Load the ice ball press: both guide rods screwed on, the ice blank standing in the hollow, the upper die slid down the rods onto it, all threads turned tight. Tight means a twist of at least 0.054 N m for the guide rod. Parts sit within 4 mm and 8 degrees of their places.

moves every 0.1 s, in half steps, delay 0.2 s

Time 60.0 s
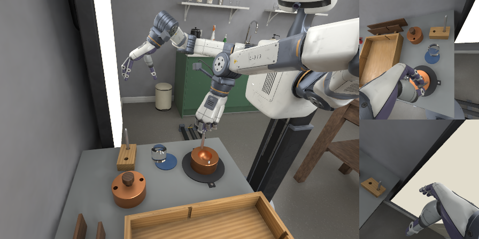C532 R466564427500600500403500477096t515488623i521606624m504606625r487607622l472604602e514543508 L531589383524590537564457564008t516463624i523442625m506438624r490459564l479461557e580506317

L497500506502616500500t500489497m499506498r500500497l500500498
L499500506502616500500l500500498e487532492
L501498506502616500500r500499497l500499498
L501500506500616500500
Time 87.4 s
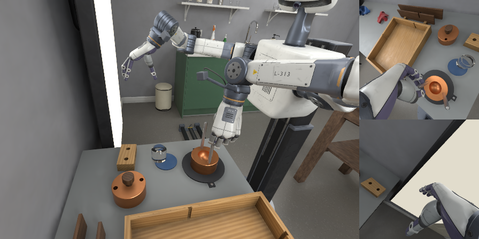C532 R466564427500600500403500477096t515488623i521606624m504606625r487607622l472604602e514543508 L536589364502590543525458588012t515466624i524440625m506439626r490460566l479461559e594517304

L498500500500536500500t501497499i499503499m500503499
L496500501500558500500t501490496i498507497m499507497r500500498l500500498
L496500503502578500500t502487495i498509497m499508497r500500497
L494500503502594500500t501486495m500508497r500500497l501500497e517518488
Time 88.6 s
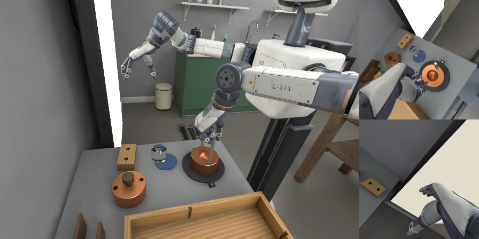C532 R466564427500600500403500477096t515488623i521606624m504606625r487607622l472604602e514543508 L536589364543590498587458475007t515463624i524443625m506439625r490460559l479460554e595524301

L507498507502614498500t500488496i499506498m500507497r500499499l500499499e463508513
L507498505500612498500e464506515
L507500505500612498500t500487496m500508497r499499499l500499499
L508498503500614498500t501485495i498507498r499499499
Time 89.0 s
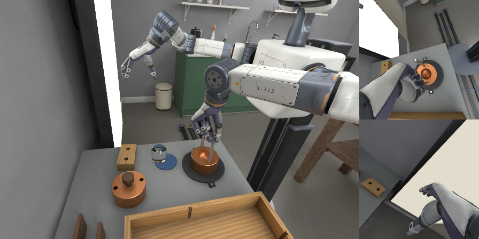C532 R466564427500600500403500477096t515488623i521606624m504606625r487607622l472604602e514543508 L536589364528590468543458420007t515463624i524444625m506439625r490459557l478459552e589525303

L508498501500614498500t500486495i498506498m500507497r500499499e470504514
L508500499500610500500t501484494i498507497m500508496r500499499e474498516
L508500499498612500500t500487495i499506498m500507497e479500511
L508498497498614500500t500488496e481502511
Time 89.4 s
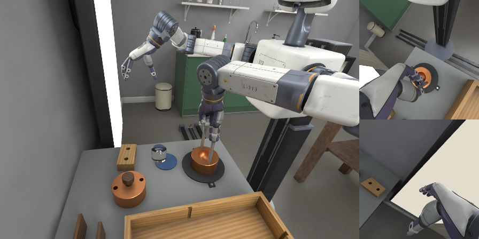C532 R466564427500600500403500477096t515488623i521606624m504606625r487607622l472604602e514543508 L536589364497590457473458413007t515463624i524443625m506440625r490458556l478458551e582527306

L505498495500612498500i499505498e487502508
L505500495500612498500
L503500496498608500500e498502500
L503498496500594500500
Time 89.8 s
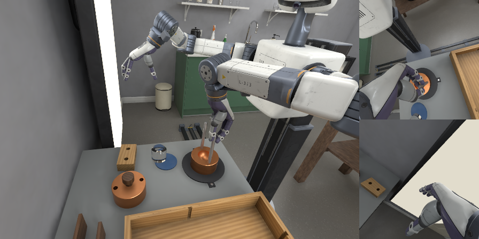C532 R466564427500600500403500477096t515488623i521606624m504606625r487607622l472604602e514543508 L536589364467590472419458459007t514463624i524444625m506440625r490457556l478458551e579528308

L501498496500572500500t500485495i499506498m500507497
L502498498500540500500t500487495i499505498
hold
Lt500486495i498506498
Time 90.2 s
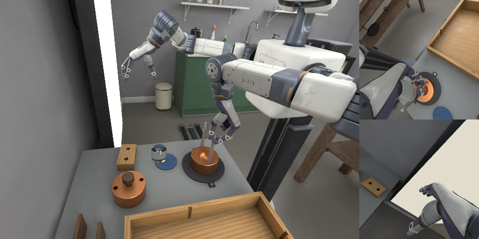C532 R466564427500600500403500477096t515488623i521606624m504606625r487607622l472604602e514543508 L536589364457590498411458517007t514463624i524444625m506440625r490457556l478458551e579529307

Lt500487496i499505498
hold
Lt500494498i499503499m500503499
L500498502500498502500t500500499i499500500m500501500
L500498502500490502500t500502500i500498500m500498500
L500500502500480502500t500503500i500496500m500496500
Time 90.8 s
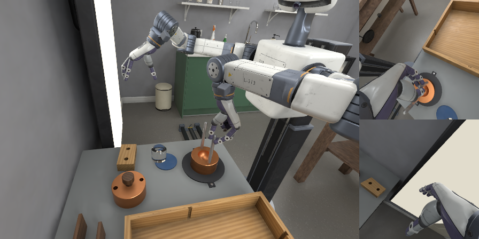C532 R466564427500600500403500477096t515488623i521606624m504606625r487607622l472604602e514543508 L536589364457591501412458523007t514464624i524443625m506440625r490457556l478458551e579529307

L501500504500462500500m500496500e497492504
L499500504500440500500t500502500m500499500
L499500504500416500500t500502500i500498500r500501502l500501502
L497500504500398500500i500498500r500501504l500501503e498496502
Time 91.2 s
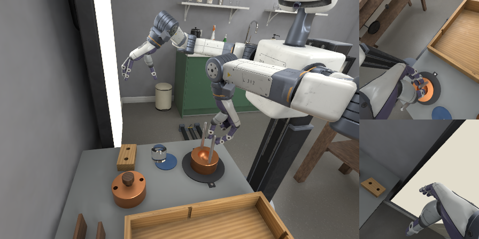C532 R466564427500600500403500477096t515488623i521606624m504606625r487607622l472604602e514543508 L536589364458590492409458505014t514467624i524439625m506436625r490457556l478458551e579528308

L497500504500390500500t501502500m501500500r500502507l501502506
L494500503500384500500r500501506l500501504e510494497
L494500503500386500500l500500503
L494498501500386500500r500500502l500500502
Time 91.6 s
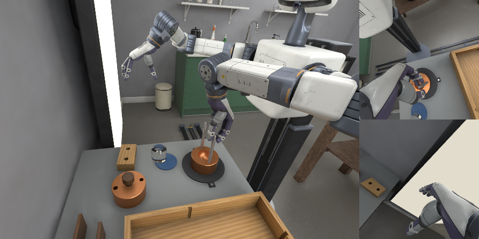C532 R466564427500600500403500477096t515488623i521606624m504606625r487607622l472604602e514543508 L536589364474590466429458444017t515469624i524437625m506437625r490459561l478460555e579527308

L494500501500384502500r500500502e528494486
L494500499500386502500r500500502
L494500497500386500500l501500501
L495500495500386500500e536492485
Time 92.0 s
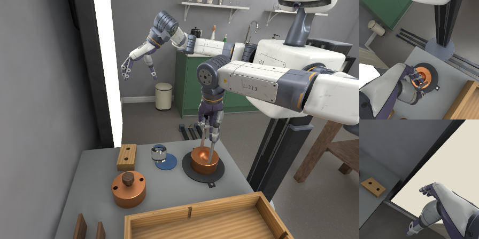C532 R466564427500600500403500477096t515488623i521606624m504606625r487607622l472604602e514543508 L536589364507590457493457410018t515470624i524437625m507437625r490460565l478460558e583527306

L495500495500384500500
L497500496500386500500l500501501
L499500494500386500500e535486491
L499498494498384500500
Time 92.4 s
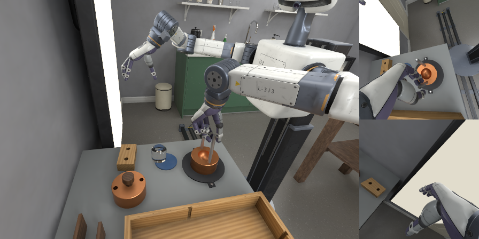C532 R466564427500600500403500477096t515488623i521606624m504606625r487607622l472604602e514543508 L536589364536590476560458433018t515470624i524437625m507437625r490460566l479460559e590525303

L501498494498386500500
L501500494500384500500
L503500494500386500500e514484500
L503500496500384500500
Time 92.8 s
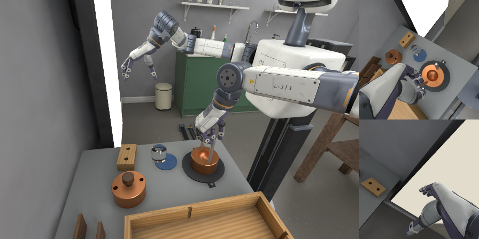C532 R466564427500600500403500477096t515488623i521606624m504606625r487607622l472604602e514543508 L536589364543590509590457498018t515470624i524437625m507436625r490460566l478461560e596523301

L506500497498386500500
L506500497498386500500e486476514
L504500497500394500500
L504500499500410500500
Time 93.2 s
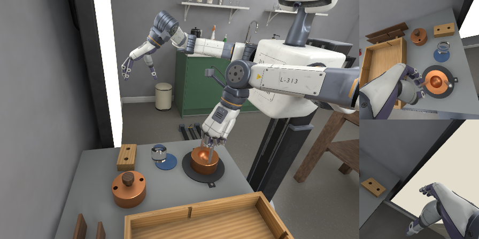C532 R466564427500600500403500477096t515488623i521606624m504606625r487607622l472604602e514543508 L536589364523590536564458564018t515470624i524437625m507436625r490460566l478461560e598520301

L502502500500440500500e482482515
L502500500500470500500
L500500500
hold
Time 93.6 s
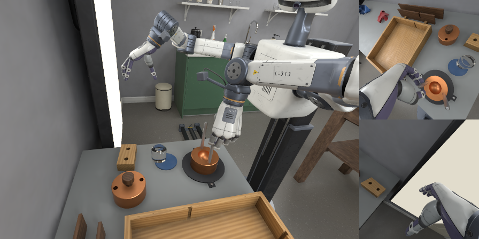C532 R466564427500600500403500477096t515488623i521606624m504606625r487607622l472604602e514543508 L536589364500590543521458588018t515470624i524437625m507436625r490460566l478461560e594516304

hold
Lt500496500i500504500m500505500
L500500500500502500500
L500500500500506500500i500504500m500505500
L500500502500512500500t500497500i500505500m500500499
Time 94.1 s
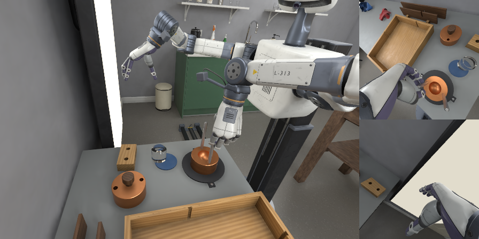C532 R466564427500600500403500477096t515488623i521606624m504606625r487607622l472604602e514543508 L536589364499590543520458588014t515468624i524439625m507439626r490460566l478461560e594515305

L498500502500522500500t500497500m500499499
L498500502500536500500t500499500i499501500m500503499
L496500501500556500500t500493498i499504498m499507498r500500498l500499498
L496500503500578500500t501488496i498506497m499509497r500500497l501500497
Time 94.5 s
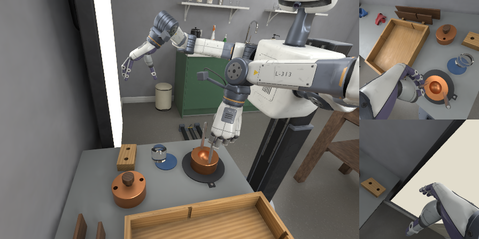C532 R466564427500600500403500477096t515488623i521606624m504606625r487607622l472604602e514543508 L536589364504590543530458586010t515465624i524442626m507439625r490460566l478461560e595516304

L495500505500598500500t501486495i499508497m499509496r500500497l501499497e515518488
L495500505500610500500t501485494m500509496r500500497l501499498
L495500507502612500500t501484494i498509497m500510496r500500497l501500498
L497500506502614500500t500484494r500500497l500500498e497516496
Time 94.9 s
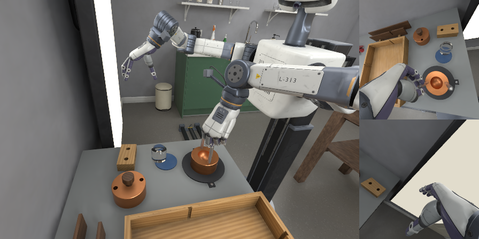C532 R466564427500600500403500477096t515488623i521606624m504606625r487607622l472604602e514543508 L536589364527590533572458555007t516463624i524443625m505441625r490460563l479460556e597520302

L497500508502616500500r500500497l500500498
L499500510500614500500l500500498
L501500508500616498500r500499497l500499498e473510506
L503500508500614498500e467506510
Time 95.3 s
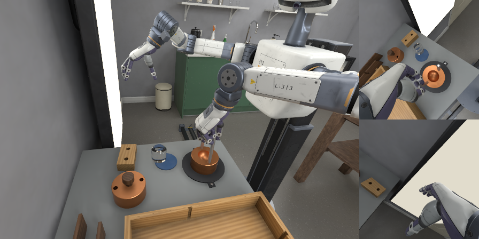C532 R466564427500600500403500477096t515488623i521606624m504606625r487607622l472604602e514543508 L536589364543590503590458486006t516463624i523443625m505441625r490460559l479460554e596523301

L505500507502616498500e467508510
L507500507502614498500t499484494r499499499l500499499e465508513
L507500505500616498500e462508515
L509500505500616498500
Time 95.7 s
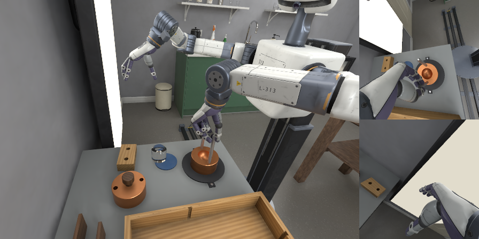C532 R465564427500600500403500477096t515488623i521606624m504606625r487607622l472604602e514543508 L535589364532590471551458425006t516463624i523443625m505442625r490459557l478459552e590525303

L508500503500614498500r500499499e466508515
L508500501500616498500e470504514
L510498499500616500500e476500513
L508498497500614500500e481500511
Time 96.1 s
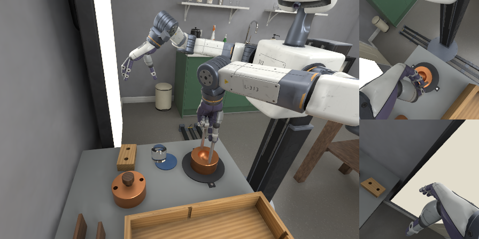C532 R465564427500600500403500477096t515488623i521606624m504606625r487607622l472604602e514543508 L535589364501590457481458411006t516463624i523443625m505442625r490458556l478458551e583527305

L507500495498614498500e481502511
L507500495498614498500t498484493r500499500e487500508
L505500493498614500500e494502503
L503500494498612500500
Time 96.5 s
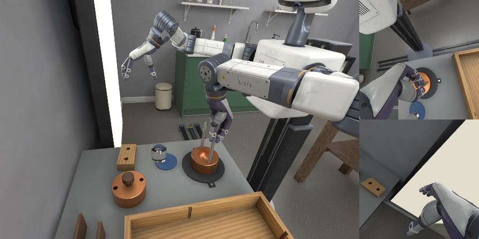C532 R466564427500600500403500477096t515488623i521606624m504606625r487607622l472604602e514543508 L536589364469590470422458453006t516463624i523443625m505442625r490457556l478458551e579527308

L501498494498596500500
L501498496500572500500
L500500498500540500500e506496497
hold
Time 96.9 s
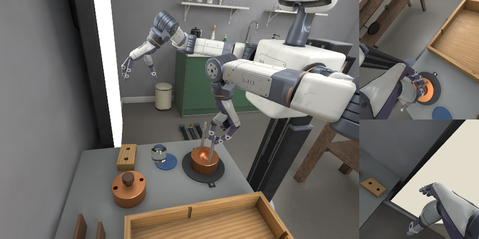C532 R466564427500600500403500477096t515488623i521606624m504606625r487607622l472604602e514543508 L536589364457590498411458517006t516464623i523443625m505442625r490457556l478458551e579529307

L500498500498502502500
hold
hold
hold
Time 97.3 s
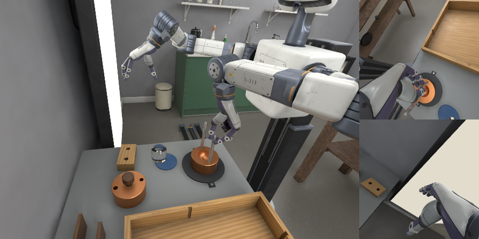C532 R466564427500600500403500477096t515488623i521606624m504606625r487607622l472604602e514543508 L536589364457590503413458527006t516464623i523443625m505442625r490457556l478458551e579528307

Lt497484494i499507497
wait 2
L500498500500498500500t499492497i499503499m500505498
L500498500500494500500t501500500i499500500m500501500
L500498500498486502500t500502500i500498500m500498500
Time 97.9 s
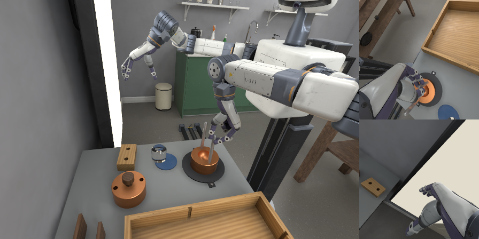C532 R466564427500600500403500477096t515488623i521606624m504606625r487607622l472604602e514543508 L536589364457590503413458527006t515464623i524444625m505442625r490457556l478458551e579528307

L500498502498474502500t500503500i500496500m500496500
L500498502500450502500i500497500
L499500504500428500500
L497500504500406500500t500501500i500498500m500499500r500502503l501502502e497494504
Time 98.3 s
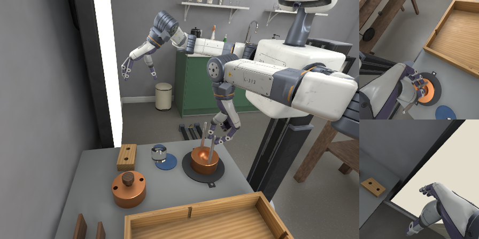C532 R466564427500600500403500477096t515488623i521606624m504606625r487607622l472604602e514543508 L536589364457590498411458518011t516466624i524441625m505440625r490457556l478458551e579528308

L495500507500392500500t500502500m501499500r500501503l501502503
L497500504500384500500t500502501r500502506l500502506e508494497
L497500504500382500500r500500504
L494500501500384502500r500500502e521494489
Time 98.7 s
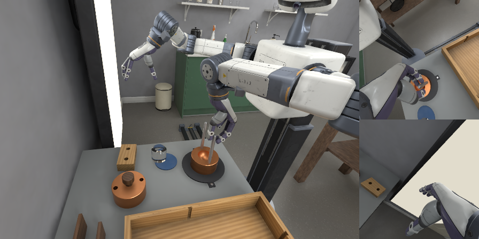C532 R466564427500600500403500477096t515488623i521606624m504606625r487607622l472604602e514543508 L535589364466590473417458463015t515468624i524438625m505437625r490458558l479460553e578527308

L494500501500384502500i500499500r500500502l501500502
L494500499500382502500r500500502
L494500499500384500500r500500502l501500502e532494486
L494500497500384500500r500500502l500500501
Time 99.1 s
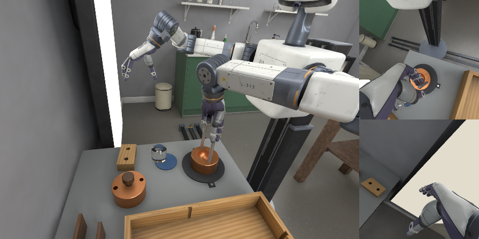C532 R466564427500600500403500477096t515488623i521606624m504606625r487607622l472604602e514543508 L536589364497590456473457414017t515469624i524437625m506437625r490459563l478461558e582527306

L495500495500382500500e540488485
L497500494500382502500r500501501
L499500494500382502500r500501501
L499500494500384500500e533488492
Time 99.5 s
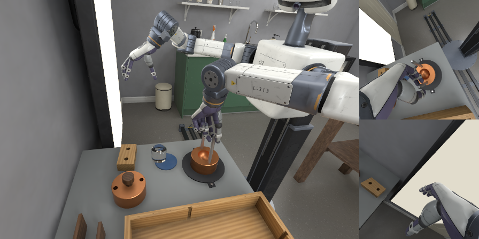C532 R466564427500600500403500477096t515488623i521606624m504606625r487607622l472604602e514543508 L535589364530590468545457422018t515469625i524437625m506437625r490459565l479461559e589525303

L499500494500384500500
L499500494500380500500
L501500496500382500500e516484500
L503500496500382500500
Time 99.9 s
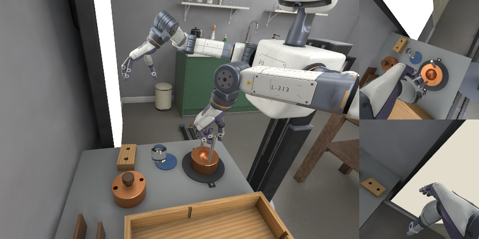C532 R466564427500600500403500477096t515488623i521606624m504606625r487607622l472604602e514543508 L536589364543590505590458490018t515469625i524437625m506437625r490460566l479461559e597523301

L505498495498382500500
L505500495498382500500e489474511
L506500497500384500500
L504500499500402500500
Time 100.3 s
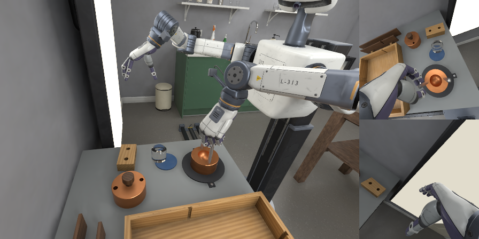C532 R466564427500600500403500477096t515488623i521606624m504606625r487607622l472604602e514543508 L536589364528590533574458553018t515469625i524437625m506437625r490460566l479461559e598520301

L504500501500424500500e478478517
L502500500500456500500
hold
hold
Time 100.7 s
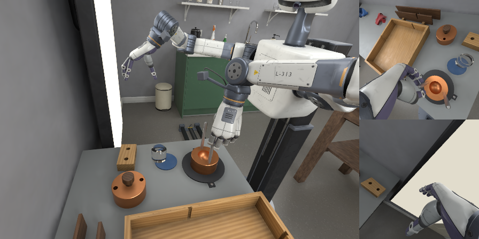C532 R466564427500600500403500477096t515488623i521606624m504606625r487607622l472604602e514543508 L536589364500590543522458588018t515469625i524437625m506437625r490460566l479461559e594515305

hold
hold
hold
L500502502
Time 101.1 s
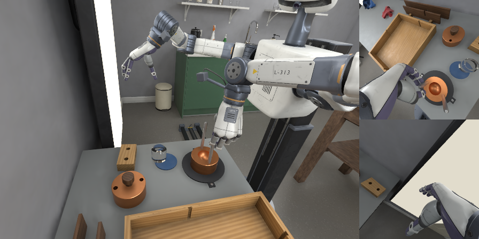C532 R466564427500600500403500477096t515488623i521606624m504606625r487607622l472604602e514543508 L536589364497590543516458589018t515469625i524437625m506437625r490460566l479461559e594515305

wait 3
Lt500495500i500504501m500505500
hold
L498500500500504500500t500495500i500505500m500505500
L498500500500510500500t500495500i500507499m500500499
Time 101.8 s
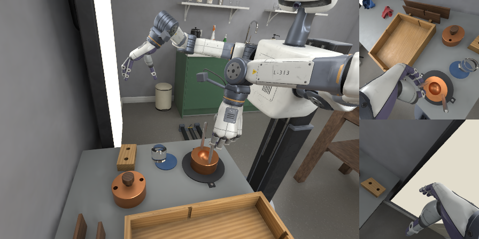C532 R466564427500600500403500477096t515488623i521606624m504606625r487607622l472604602e514543508 L536589364497590543516458589016t515468625i524437625m506438626r490460566l479461559e594515305

L498500500500522500500t500499499i500503499m500502499
L496500501500536500500t500492497i499504498m500505498r500500499l500500499
L496500501500558500500t501487495i498506498m500508497r500500497l501500497
L494500503502578500500t501486495i498507498m500508497
